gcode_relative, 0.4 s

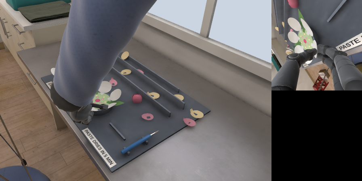R 318 -422 67, 52 38 -77, -75 -22 -62, 0, tips 0 -10 177, 15 10 178, -15 10 178. Base. Camera -132 -900 634, 69 41 -60, 53 -85 3

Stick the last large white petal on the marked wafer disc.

G91 G1 X0.0 Y0.0 Z0.0 A0.0 B0.0 C0.0 S2.0
M100 (thumb) 0.0 -7.2 1.5
M100 (index) 0.0 5.7 0.3
M100 (middle) 0.0 6.4 1.5
